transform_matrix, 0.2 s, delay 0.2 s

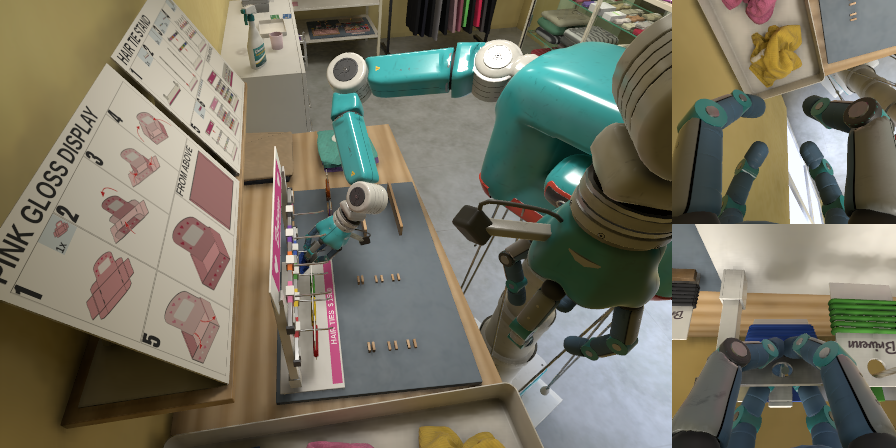R 483 -349 136, 57 -28 -77, 80 39 45, 1, tips 0 -8 122, 7 0 123, 0 7 123, -7 0 123. L 503 141 552, 0 0 -100, 0 -100 0, 42, tips 0 28 123, 28 0 123, 0 -28 123, -28 0 123. Base. Camera 750 185 861, -37 -58 -72, -82 57 -3
right matrix: -0.176 0.802 0.570 0.483 0.878 0.390 -0.278 -0.349 -0.446 0.452 -0.773 0.136; gripper: 0.001; thumb: 0.000 -0.008 0.122; index: 0.007 0.000 0.123; middle: 0.000 0.007 0.123; ring: -0.007 0.000 0.123
left matrix: 1.000 0.000 -0.002 0.503 0.000 -1.000 0.000 0.141 -0.002 0.000 -1.000 0.552; gripper: 0.042; thumb: 0.000 0.028 0.123; index: 0.028 0.000 0.123; middle: 0.000 -0.028 0.123; ring: -0.028 0.000 0.123
base: 0.000 0.000 0.000

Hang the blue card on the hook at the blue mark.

right matrix: -0.176 0.803 0.570 0.483 0.878 0.390 -0.278 -0.349 -0.446 0.451 -0.773 0.136; gripper: 0.004; thumb: 0.000 -0.010 0.123; index: 0.009 0.000 0.123; middle: 0.000 0.009 0.124; ring: -0.009 0.000 0.123
left matrix: 1.000 0.000 -0.001 0.503 0.000 -1.000 0.000 0.142 -0.001 0.000 -1.000 0.552; index: 0.029 0.000 0.123; middle: 0.000 -0.029 0.123; ring: -0.029 0.000 0.123
